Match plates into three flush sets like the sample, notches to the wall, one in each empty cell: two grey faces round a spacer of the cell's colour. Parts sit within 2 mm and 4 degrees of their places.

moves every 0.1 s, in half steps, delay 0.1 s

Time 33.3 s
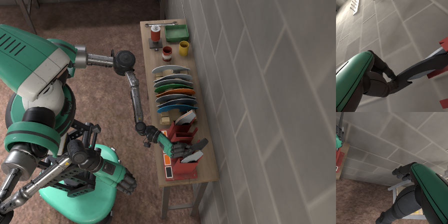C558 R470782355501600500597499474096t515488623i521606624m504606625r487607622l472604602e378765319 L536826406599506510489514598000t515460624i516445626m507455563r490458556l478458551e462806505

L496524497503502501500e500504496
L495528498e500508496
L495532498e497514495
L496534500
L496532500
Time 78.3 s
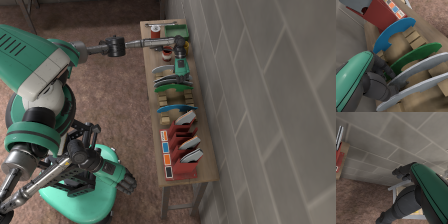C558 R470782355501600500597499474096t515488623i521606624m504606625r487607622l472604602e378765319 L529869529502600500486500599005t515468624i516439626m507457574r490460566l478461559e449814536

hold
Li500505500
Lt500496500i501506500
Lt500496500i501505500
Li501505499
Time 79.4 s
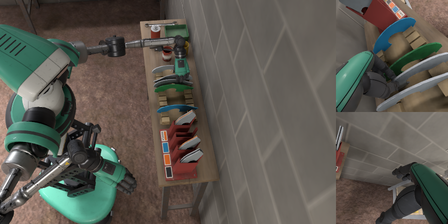C558 R470782355501600500597499474096t515488623i521606624m504606625r487607622l472604602e378765319 L529869529502600500486500599000t516461624i517446626m507457570r490460563l479460556e449814537

L498452501m500500497l500500498
L497430499501500497500m500500497r500500497l500500498
L492412493501500493500
L480396483501500486500m500500497r500499497l500499498e456494557
L471396463501498477500e442498565
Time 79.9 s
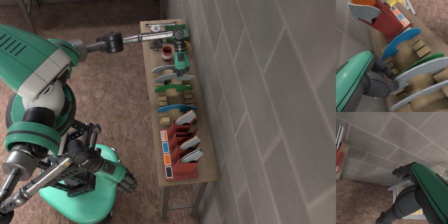C558 R470782355501600500597500474096t515488623i521606624m504606625r487607622l472604602e378765319 L528850528507600502486499599000t516461624i516447626m507457566r491460559l479460553e443812545

L467408438501498468500
L468428413502498461500m500499498r499499498l500499498
L470452392503500458500
L473466376502500456500
L476470373503500458500m500499499r500498499
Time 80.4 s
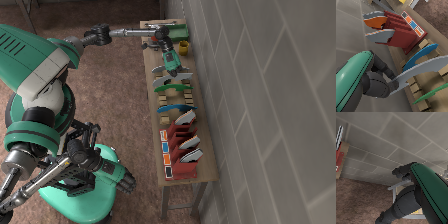C558 R469782355501600500597499474096t515488623i521606624m504606625r487607622l472604602e378765319 L521833505540591505485501599000t516461624i516447626m507456563r490458556l478458551e428814556

L477468374501498459500
L479464375502498461500
L482462376502500461500
L484464375502500461500
L486466376503500462500
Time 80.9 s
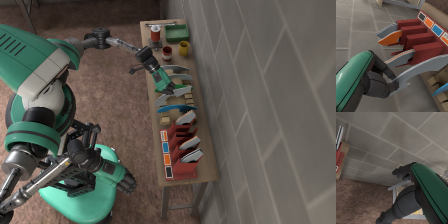C558 R469782355501600500597499474096t515488623i521606624m504606625r487607622l472604602e378765319 L518824473569572509484504599000t516461624i516447626m507455563r490457556l478458551e431820551

L486466376502500465500
L492466378502498465500
L503470381502498461500
L521482389503498458500
L544498407504498457500
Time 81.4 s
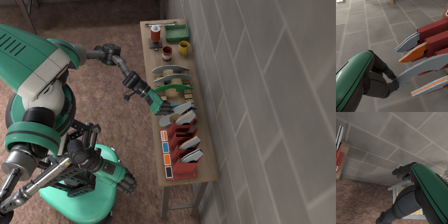C558 R470782355501600500597499474096t515488623i521606624m504606625r487607622l472604602e378765319 L519815442588545511484507598000t516461624i516447626m507455563r490457556l478458551e443829531

L554512426505498459500
L556518448505500466500
L551518464502500474500
L543514479501500484500
L530510489501500493500
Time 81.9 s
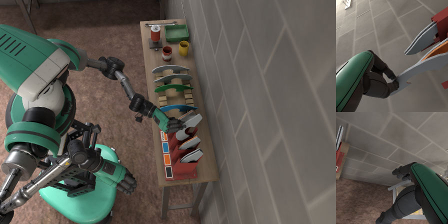C558 R470782355501600500597499474096t515488623i521606624m504606625r487607622l472604602e378765319 L532817429597520513485509598000t516461624i516447626m507455563r490457556l478458551e446834517

L517504498501500497500
hold
hold
hold
hold
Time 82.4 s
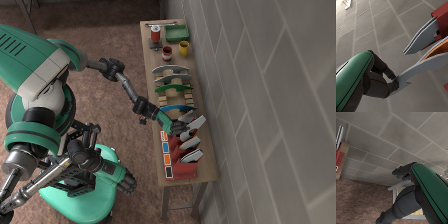C558 R470782355501600500597499474096t515488623i521606624m504606625r487607622l472604602e378765319 L534818428597519513485509598000t516461624i516447626m507455563r490457556l478458551e446834516

L506508486496502493500
L508516473494504489500
L506522477498504492500
L499522489
L496524497502500499500
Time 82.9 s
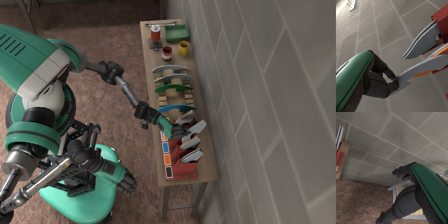C558 R470782355501600500597499474096t515488623i521606624m504606625r487607622l472604602e378765319 L535821424598515511487511599000t515461624i516447626m507455563r490457556l478458551e444837513

L495524498502500499500
L496524497504502500500
L496524497507502501500
L498522496507502501500
L498524496505502502500
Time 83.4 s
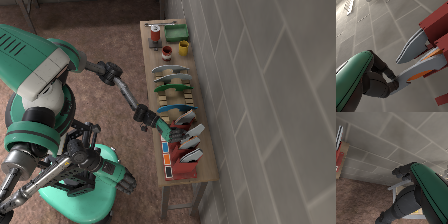C558 R470782355501600500597499474096t515488623i521606624m504606625r487607622l472604602e378765319 L534828423598514511488507599000t516461624i516447626m507455563r490457556l478458551e443839513

L496528497503502501500
L496530500
L494532501
L495532503
L494532501500502500500
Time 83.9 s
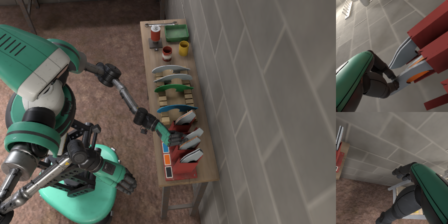C558 R470782355501600500597499474096t515488623i521606624m504606625r487607622l472604602e378765319 L533836423598514510489506599000t516461624i516447626m507455563r490457556l478458551e440842513

L496530500
L497520499
hold
Lt502489497i502510497
hold
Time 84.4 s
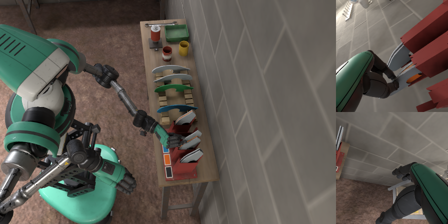C558 R469782355501600500597499474096t515488623i521606624m504606625r487607622l472604602e378765319 L532839423599514509490506599000t515461624i516447626m507455563r490457556l478458551e438844513

L502500499500500500500
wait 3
L503502501t501491497i501508497
Lt500496499i500503499
Lt500501500i500499500
Lt500501500i500499500
Lt500502500i500498500
Lt500502500i500497500
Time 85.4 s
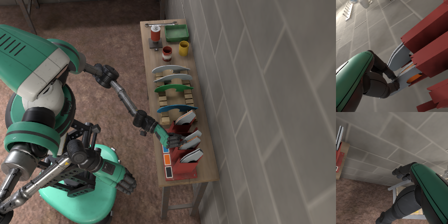C558 R469782355501600500597499474096t515488623i521606624m504606625r487607622l472604602e378765319 L532839423599514509490506599000t516463625i517447626m507455563r490457556l478458551e438844513

Lt500504500i499494500m500500501
Lt500505500i499490500m500499504r500501502l500501501
Lt500503499i499489500m500501506r500502506l501502505
Li499489501m500503506r500502505l500502504
Li498490501m500502506r500502507l501502506
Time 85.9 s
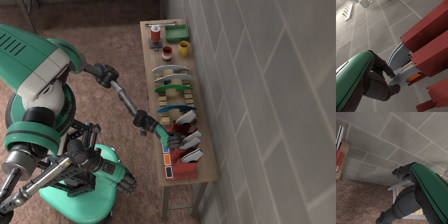C558 R469782355501600500597499474096t515488623i521606624m504606625r487607622l472604602e378765319 L533839423599514509490506599004t515468624i516442624m507455568r490459559l478460554e438844513

L499502498m500500505
L498500501i500502500r500500504l501500504
L496498505i500505500r500500502l500500502
L494494510m499500501
L494494514i500503500r500500501
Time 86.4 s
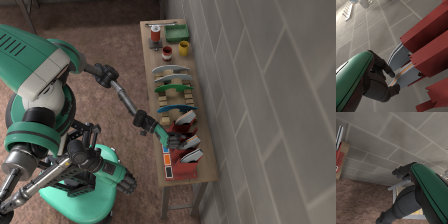C558 R470782355501600500597499474096t515488623i521606624m504606625r487607622l472604602e378765319 L532839424599514509490506599006t516468624i515437625m507456573r490460566l479461559e437844514

L498498517
L505504513
L511510508
L511508503
L505506502
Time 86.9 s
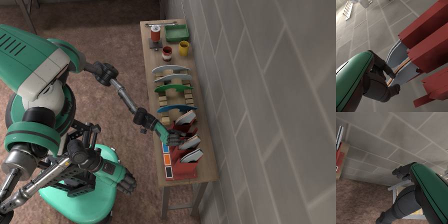C558 R469782355501600500597499474096t515488623i521606624m504606625r487607622l472604602e378765319 L532840426599513509490507599005t516468624i515439625m506456574r490460566l479461559e437844516

L490504503498498501500
L472500506495496503500
L459496517485490501500
L455496531474482498500
L462500547463476495500
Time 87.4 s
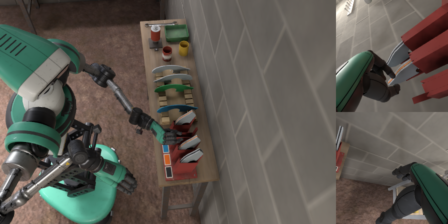C558 R470782355501600500597500474096t515488623i521606624m504606625r487607622l472604602e378765319 L526840430598515514484517597006t515468624i515438625m506456574r490460566l479461559e428850516

L474500559456472494500
L485504567452468496500e399546454
L492508570451466497500e424528468
L493506572450466495500e450516486
L493506572449466493500e471506502
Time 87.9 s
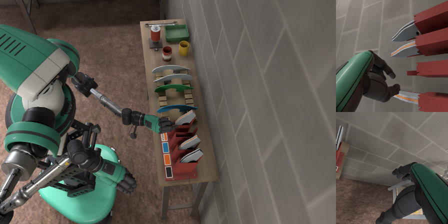C558 R470782355501600500597499474096t515488623i521606624m504606625r487607622l472604602e378765319 L521841448592522532461554574006t515468624i515438625m506456574r490460566l479461559e407860509

L492504570449466493500e480504501
L493504572449466493500e492500506
L495506573450466495500e494502501
L498508573450466495500e498500496
L498508573448464496500e504500498
